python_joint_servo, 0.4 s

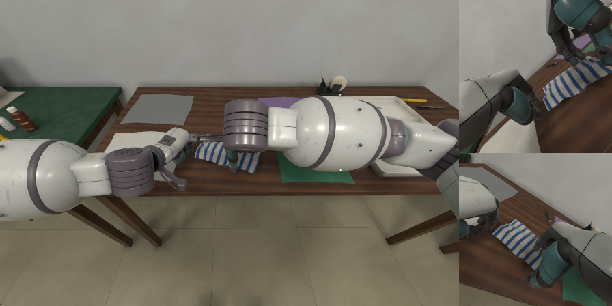R joints 103 36 -80 132 41 -102 92, 593 -16 892, 0 1 -100, 100 -10 0, 59, tips 21 19 153, 30 98 154, 6 98 154. L joints 105 63 -97 139 8 -68 79, 629 151 869, 40 0 -91, -89 25 -39, 4, tips 21 -46 153, 30 -70 155, 5 -70 155. Torso joints 376. Base. Head 0 49. Camera 233 0 1323, 66 0 -75, 0 -100 0
right.servo_j([1.794, 0.636, -1.397, 2.310, 0.709, -1.783, 1.614])
right.gripper.move(0.059)
right.move_thumb(0.021, 0.019, 0.153)
right.move_index(0.030, 0.098, 0.154)
right.move_middle(0.006, 0.098, 0.154)
left.servo_j([1.835, 1.095, -1.688, 2.433, 0.136, -1.180, 1.386])
left.gripper.move(0.004)
left.move_thumb(0.021, -0.046, 0.153)
left.move_index(0.030, -0.070, 0.155)
left.move_middle(0.005, -0.070, 0.155)
torso.move(0.376)
base.move(0.000, 0.000, 0.000)
head.move(0.003, 0.849)

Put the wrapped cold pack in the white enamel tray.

right.servo_j([1.802, 0.619, -1.378, 2.259, 0.721, -1.800, 1.615])
right.gripper.move(0.067)
right.move_thumb(0.021, 0.013, 0.153)
right.move_index(0.030, 0.103, 0.154)
right.move_middle(0.005, 0.103, 0.154)
left.servo_j([1.906, 1.154, -1.661, 2.442, 0.349, -1.138, 1.289])
left.gripper.move(0.012)
left.move_thumb(0.021, -0.040, 0.153)
left.move_index(0.030, -0.076, 0.154)
left.move_middle(0.005, -0.076, 0.155)
head.move(0.004, 0.848)
